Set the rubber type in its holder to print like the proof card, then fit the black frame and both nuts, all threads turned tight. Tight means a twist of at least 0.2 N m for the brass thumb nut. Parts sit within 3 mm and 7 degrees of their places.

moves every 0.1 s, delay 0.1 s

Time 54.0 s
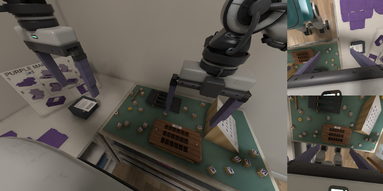C543 R538568295500600500593500462128e603513258 L447552312500600500407500538128e383496275 E522543

hold
hold
hold
E499500
E486507
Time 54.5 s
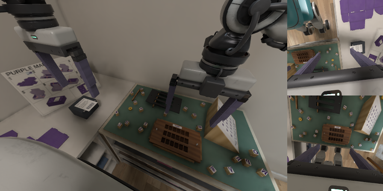C543 R538568295500600500593500462128e602513258 L447552312500600500407500538128e383497274 E522543

E459520
E428534
E410543
E413541
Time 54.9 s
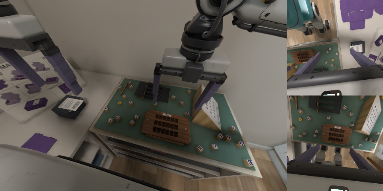C548 R525566302500600500598500481128e595511278 L432551301500600500402500519128e377495252 E511549

E437530
hold
hold
hold
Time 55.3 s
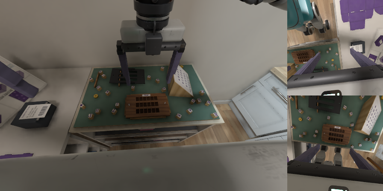C555 R505563307500600500600500507128e579508303 L416548282500600500400500493128e375492220 E496556

hold
hold
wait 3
L499500500500498499500
L497501501501496498500
